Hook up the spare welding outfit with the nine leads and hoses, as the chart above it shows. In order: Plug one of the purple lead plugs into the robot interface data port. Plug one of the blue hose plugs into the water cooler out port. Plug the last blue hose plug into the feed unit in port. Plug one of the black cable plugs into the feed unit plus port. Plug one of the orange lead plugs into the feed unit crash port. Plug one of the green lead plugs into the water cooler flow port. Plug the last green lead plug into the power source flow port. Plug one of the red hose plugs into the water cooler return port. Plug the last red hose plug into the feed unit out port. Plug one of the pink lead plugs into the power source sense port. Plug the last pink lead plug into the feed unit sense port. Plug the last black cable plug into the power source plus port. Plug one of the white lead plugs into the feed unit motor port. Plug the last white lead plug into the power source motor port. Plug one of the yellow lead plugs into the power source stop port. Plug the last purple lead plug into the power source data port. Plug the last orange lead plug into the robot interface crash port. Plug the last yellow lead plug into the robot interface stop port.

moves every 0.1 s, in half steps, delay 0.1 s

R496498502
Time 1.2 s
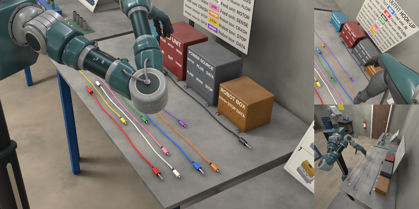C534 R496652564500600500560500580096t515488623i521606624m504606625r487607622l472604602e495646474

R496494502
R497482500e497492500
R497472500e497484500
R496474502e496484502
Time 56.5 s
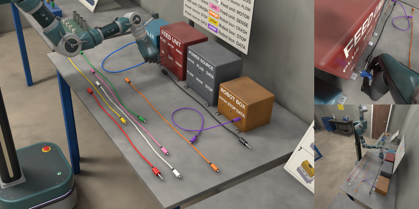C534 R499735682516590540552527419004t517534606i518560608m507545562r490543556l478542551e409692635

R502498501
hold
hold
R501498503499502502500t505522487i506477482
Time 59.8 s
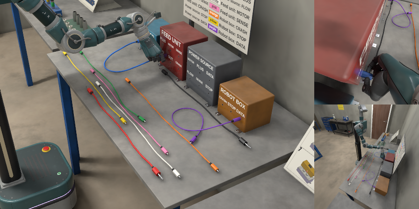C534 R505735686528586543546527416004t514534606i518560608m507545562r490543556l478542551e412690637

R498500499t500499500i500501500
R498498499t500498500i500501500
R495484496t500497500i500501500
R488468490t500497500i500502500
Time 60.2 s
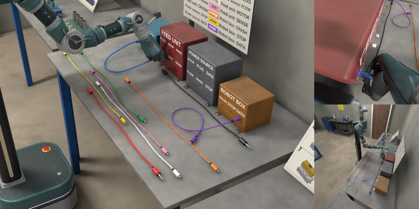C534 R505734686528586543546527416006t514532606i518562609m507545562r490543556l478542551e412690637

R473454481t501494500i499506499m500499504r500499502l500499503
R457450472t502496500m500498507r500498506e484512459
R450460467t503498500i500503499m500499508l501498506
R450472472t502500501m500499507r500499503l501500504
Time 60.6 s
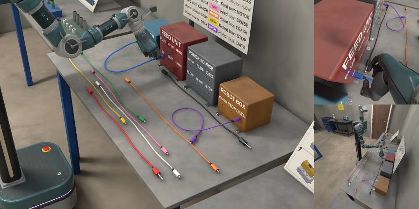C534 R499725681528586543546527415014t515527606i517567608m507544567r490541560l478541553e409692632

R467486483m500500505r500500502l500500503
R487496496r500500502l500500502
Rt501500500
Rr500500502
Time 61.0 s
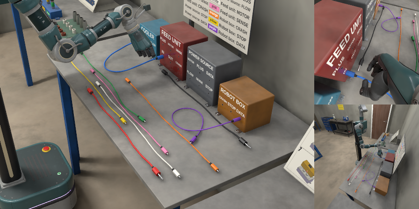C534 R494723678528586543546527415013t517527607i518567608m507543574r490540563l478540558e405695626

R498498499500496500500t500497500i499503500r500500502l501500501
R509500486498480499500t499491500i499508500
R519502472499464497500t498486504i498513504m500500501r500500502
R522502465499456497500t497484511i498516512l500499501
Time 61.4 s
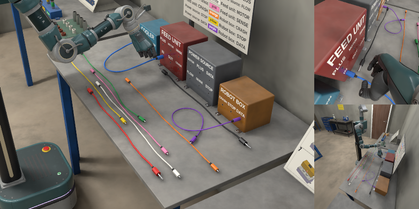C534 R496723675522586545558526422025t516519607i516575609m507543574r490540565l479540559e406694621

R519502466499452497500t499485515i499513516
R522502471499450497500t501489513i500508512
R526502477497450497500t501493507i500505506e526470445
R530506484499450497500t502497503i500503502
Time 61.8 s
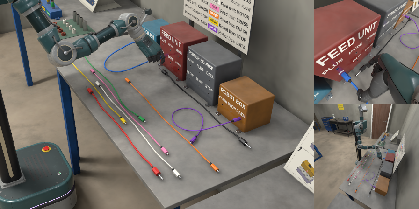C534 R500724670509587549579524444047t516504623i515589624m507543575r490540566l478539560e408691612

R532512491499454497500t500499501
R520522496499466497500
R507528498501480498500t498499500
R498522499501490498500
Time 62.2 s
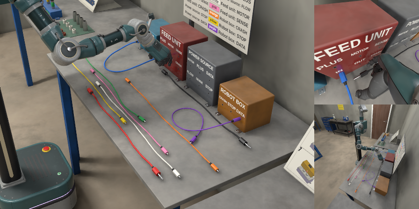C534 R505729668495588548593522470050t516502625i515592626m507543575r490540566l478539560e413685605

hold
hold
hold
R497510510
R495522515499502502500
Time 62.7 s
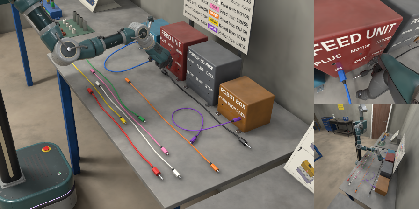C534 R505730667495588548594521471051t514502625i515592626m507543575r490540566l478539560e413685605

R494528519
R495526517500500500500
R490524512
R486520506
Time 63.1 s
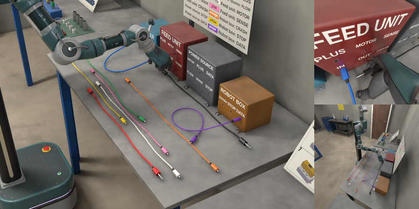C534 R504736671494587548593522471051t514502625i515592626m507543575r490540566l478539560e412687609

R478512495
R472502489
R467498483
R467498483
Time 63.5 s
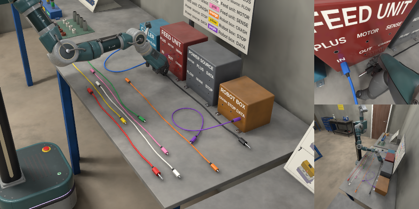C534 R500738670495588548593522471051t515502625i515592626m507543575r490540566l478539560e408689606

R469498484
R473494487
R483484493
R496476501
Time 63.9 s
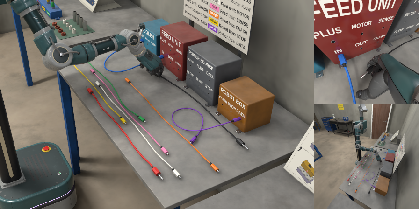C534 R494738667495588548593522471051t515502625i515592626m507543575r490540566l478539560e405689601

R501482503
R499492502
hold
hold
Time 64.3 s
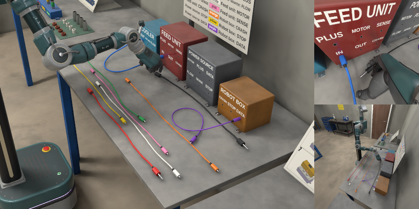C534 R494735667494588548593522471051t515502625i515592626m507543575r490540566l478539560e405689601

hold
hold
R505502497499482496500t501502500i500498499
R510502495499464489500t501505496i500492490e521476473
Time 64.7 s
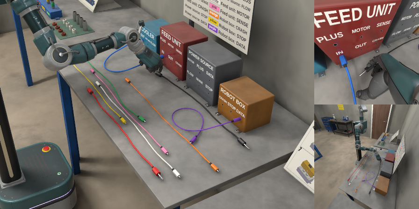C534 R494735667494588548593522471051t515502625i515592626m507543575r490540566l478539560e405689601

R513502492498456487500t501509490i501488483
R513502492498456487500t501512483i501489484
R510502495500456487500t500509486i501491491
R508502496502456488500t500510491i501491498
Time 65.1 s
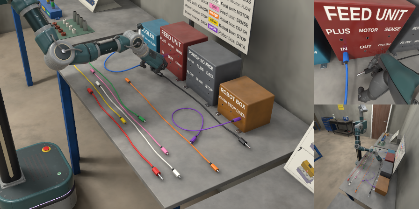C534 R497736665488589543599512503032t517514612i516577609m507543575r490540566l478539560e411682595

R510500495504456487500t500506497i500500499
R513500493504456487500t500508498i501493498m500500498r500500498l501500499
R513502493504456489500t500500499i500497500m499500500r501500500l501500500
R511502493506460489500t501502500
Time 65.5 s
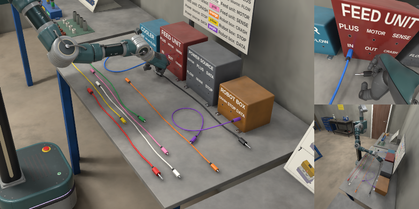C534 R500737664482590540594503535020t516522606i517571607m507543574r490540566l479539559e416678595

R505500497504474493500m500500501r500500501
hold
Rt500503499i501495498r499500499
Rt500511496i502488495m500500497r500500497l500500498
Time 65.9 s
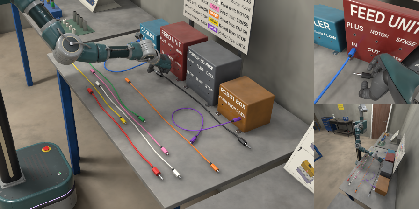C534 R501737663480590539587499549018t517523607i517569608m506543574r490540566l479539560e417678597

R497498501500502500500t500498500i500504500m500501500r500500499l500501500
R499502502500514500500m500500501r500500501
R501506504498526499500m500500502l500500501
R503508505498532499500
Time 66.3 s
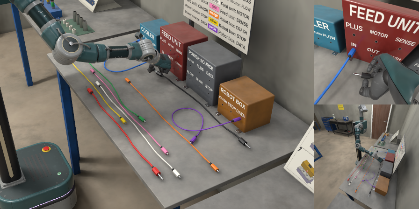C534 R502737663481590540589499545016t517525606i517569607m506544574r490540565l479539559e417678596

R505506506498532499500
R502508507498532499500
R502510507500530500500
R503516505500524500500
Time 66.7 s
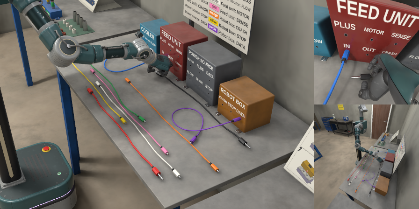C534 R503739664491590542597499523021t517522606i517572608m506543574r490540566l479539559e414681596

R499522502500518500500
R497524501
R497518501
R500508500
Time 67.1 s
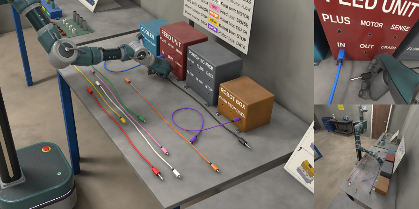C534 R504744665496590543599500510021t517522606i517572608m506543574r490540566l479539559e411684599

hold
hold
hold
hold
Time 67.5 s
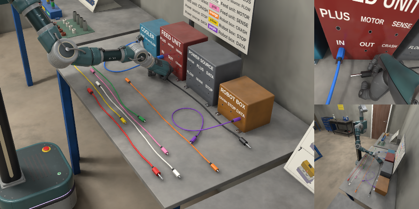C534 R504745665496590543599499510021t517522606i517572608m506543574r490540566l479539559e412684600

Rt500503500i500497500
Rt500505500i500495500
hold
Ri499500500
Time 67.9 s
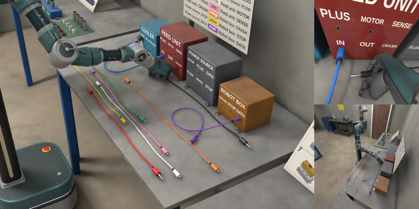C534 R504745665496590543599499510015t517526606i517569608m506543574r490540566l479539559e412684600

Ri500501500
Rt500501500
Rt500502500
Rt500503500
Rt500503500
hold
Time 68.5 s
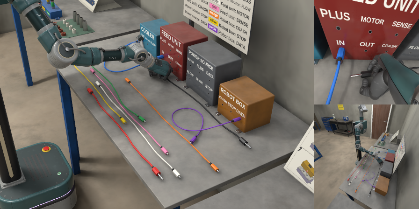C534 R504745665496590543599499510013t517529606i517570608m506543574r490540566l479539559e412684600

hold
Rt500501500
Rt500501500
Rt500501500
Rt501502498i501494498m500500499r500500499l500500499
Rt501511494i502486494m500500497r500500497l500500498
Rt502519489i504479488l501500497
Ri504482491m500500497r500500497
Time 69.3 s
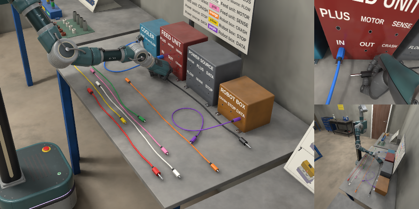C534 R504745665496590543599500510007t517533605i517566607m506544573r490540565l478539559e412684600

Rt503517491i503485493m500500497r500500497l501501497
R496498501i501484493m500500497
Rt503518490i498484493m500500497r500500497l500500498
Rt503519488i498483492m500500497l500500498
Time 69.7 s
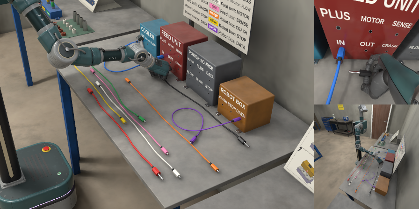C534 R504745665496590543599500510002t518536605i524562605m506544569r490540561l479540555e411684600

Rt503521487i496483491m500500497r500501497l500500498
Ri503480488m500500497r500501497l500501498
Rt503521486m500500497l500501498
Ri503479487m500501498r500501498
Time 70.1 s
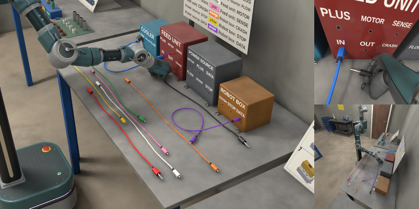C534 R504745665496590543599500510002t518536606i519562606m506544565r490541558l479540553e411684600

hold
R497496501
R497484501m500501499r500502499l500501499
R497470501498504499500
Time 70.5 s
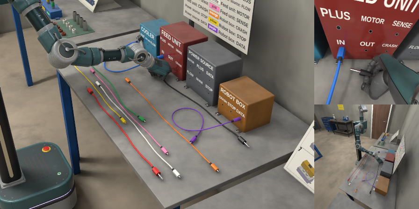C534 R504745665496590543599500510002t518536605i519562606m506545563r490541557l478541551e411684599

R491458503497514503500
R481450507496524505500
R473452512496536507500
R468458515497542510500
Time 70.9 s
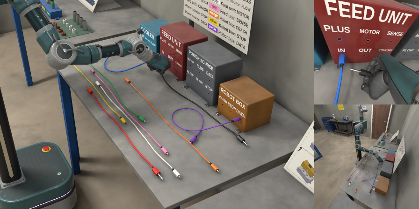C534 R502736665499591542600502498002t518537605i519562606m506545563r490543556l478542551e408686599

R466464514496546511500
R466466514496546511500
R468468515498546512500
R468468515498546512500
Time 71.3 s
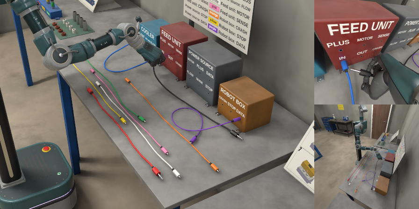C534 R496728668505592540593510465002t518537605i519562606m506545563r490543556l478542551e404692607

R468468515498546512500e500512546
R466468514500546513500
R465468516502546513500
R465468518503544511500
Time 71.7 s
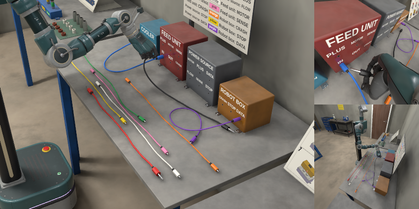C534 R491723670510592538578517439002t518537605i519562606m506545563r490543556l478542551e403694614

R469472524503544511500
R477484526503542511500
R497504524502528507500
R513520519501512504500
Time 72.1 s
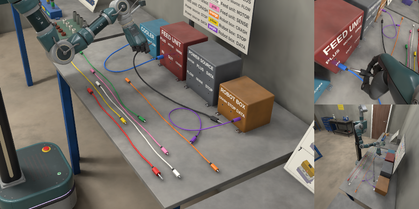C534 R485717674515592537552525418002t518537605i519562606m506545563r490543556l478542551e403696627

R512516510
R503506505500502500500
hold
hold
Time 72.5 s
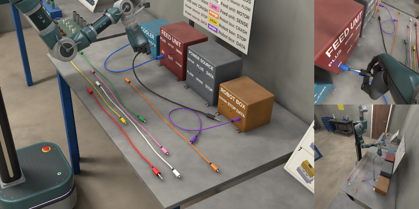C534 R487721677515592537547526416002t518537605i519562606m506545563r490543556l478542551e404695631

hold
hold
R513500511501508498500
R529502520501518498500e526484531
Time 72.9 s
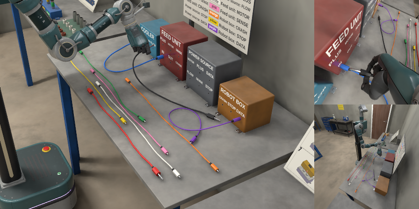C534 R488721677516592537546526415002t518537605i519562606m506545563r490543556l478542551e404695631

R535504523499520497500e537478528
R528504517499518497500e535478515
R514500509e521486507
Re508494502
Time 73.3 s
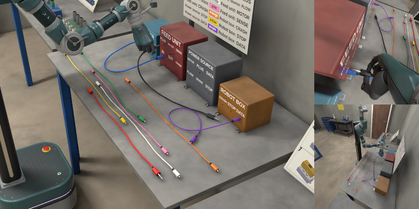C534 R495722681522591534535525410002t518537605i519562606m506545563r490543556l478542551e411691636

hold
hold
R503500503498502499500
R509502505
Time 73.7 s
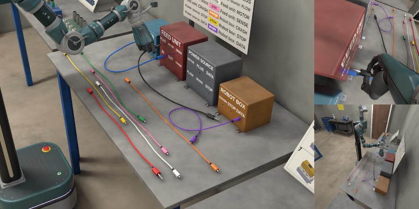C534 R495722681522591534535525410002t518537605i519562606m506545563r490543556l478542551e411691636

R512500508
R510498507
R505494506
R499492502
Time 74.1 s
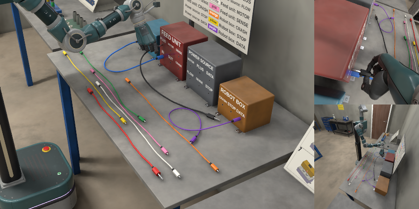C534 R498722682522592533534525409002t518537605i519562606m506545563r490543556l478542551e413689639

R498490499503502499500
R498490499
R497492501502500501500
hold
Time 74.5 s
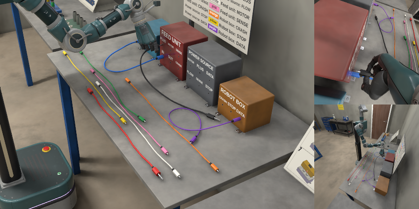C534 R498721682523591534534526409002t517536606i519562606m506545563r490543556l478542551e413689639

Rt504522485i504478487
hold
hold
R503496503501502498500
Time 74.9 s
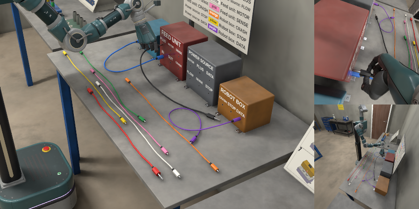C534 R498720683522591535534526410002t517536606i518562606m506545563r490543556l478542551e414689639

R508496507501506498500
R508496507
R508494509500504500500
R508496509
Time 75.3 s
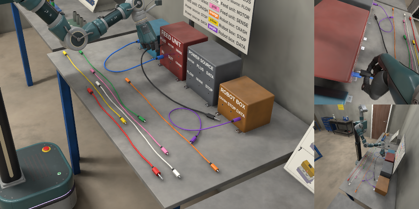C534 R499720683523591534532526409002t516536606i518562606m506545563r490543556l478542551e414688641

R507498511
R506498508
R506498508501502498500
R510498507
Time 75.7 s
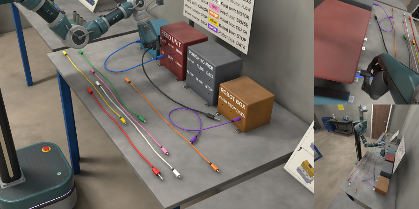C534 R501720684523591534530526408002t516537606i518562606m506545563r490543556l478542551e416687642

R512496508
R512496510
R511494512501502498500
R513494512
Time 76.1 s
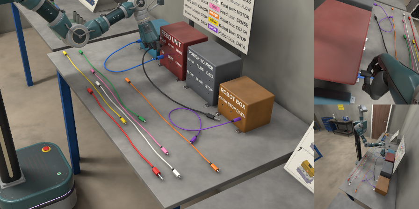C534 R502720685524591533529526408002t515537605i518563606m506545563r490543556l478542551e416686643

R512494514
R509496511
R507498511
R508498509
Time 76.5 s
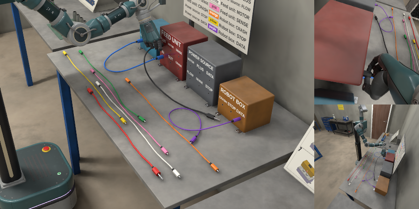C534 R504720686524591533529526408002t515537605i518563606m506545563r490543556l478542551e418685645

R508498509
R508496507
R510496507
R510496509
hold
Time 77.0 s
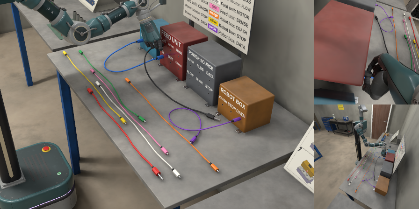C534 R504720686524591533528526408002t514537605i518563606m506545563r490543556l478542551e418684645

hold
R503498505500500500500t506519488i504480489m500500501r499500501l500500501
R500500500t504508496i502489495m500499505r499499502l500500503
R498500499t503494500i500501500m500498510r500499505l501498506
R497496501t502489502i499506501m500500508r500498506l501497507
R493476496t502488503i499507501m500500506l501498505
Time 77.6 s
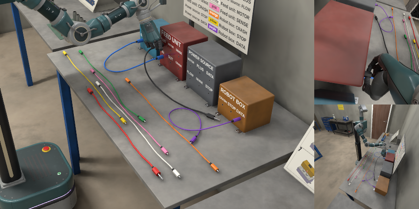C534 R504720686525591533528526408005t516534605i518563607m506543570r490542559l478540555e418685645

R485458489498496499500t501492501i499506501m500500503r500500502l501499503
R474464475497478497500t501498499i500502500r500500502l500500502e494514452
R468486467497460495500t500501499r500500502
R465504464497450495500i500499500r500500502l500500501
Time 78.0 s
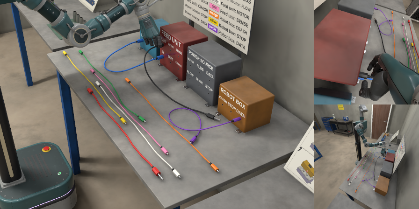C534 R502714684523591534535525409017t517524607i517570608m506544574r490541563l479539559e417686641

R470512469495450494500r500500502
R473516473495450494500r500499501
R472516475497450495500r500499501
R472514475500450494500e478500416
